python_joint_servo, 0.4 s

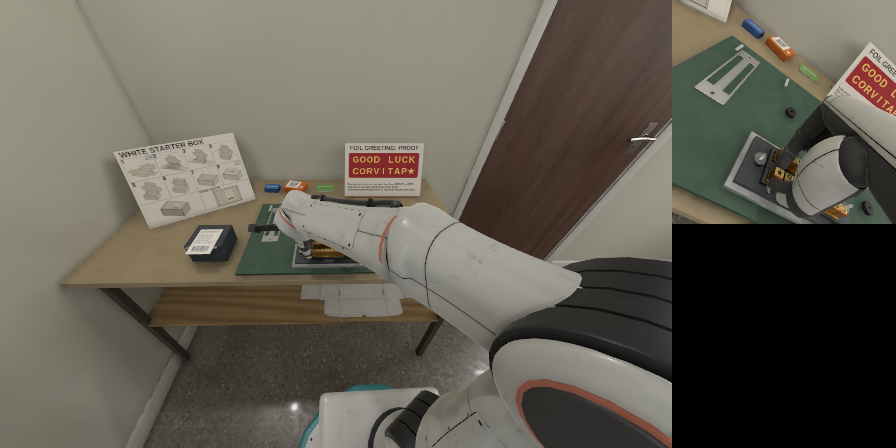R joints -33 -7 122 -50 44 51, 529 216 65, 5 -1 -100, 100 -8 5, 6, tips 21 47 176, 22 84 177, 9 64 89, -14 60 80, -31 59 72. Torso joints 313. Base. Head -3 40. Camera 25 153 590, 77 -3 -64, -4 -100 0
arm.servo_j([-0.569, -0.124, 2.134, -0.881, 0.775, 0.891])
arm.gripper.move(0.006)
arm.move_thumb(0.021, 0.047, 0.176)
arm.move_index(0.022, 0.084, 0.177)
arm.move_middle(0.009, 0.064, 0.089)
arm.move_ring(-0.014, 0.060, 0.080)
arm.move_little(-0.031, 0.059, 0.072)
torso.move(0.313)
base.move(0.000, 0.000, 0.000)
head.move(-0.044, 0.697)

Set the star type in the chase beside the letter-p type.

arm.servo_j([-0.570, -0.129, 2.128, -0.874, 0.787, 0.876])
arm.gripper.move(0.008)
arm.move_thumb(0.021, 0.047, 0.177)
arm.move_index(0.021, 0.088, 0.178)
arm.move_ring(-0.014, 0.061, 0.080)
arm.move_little(-0.030, 0.059, 0.073)
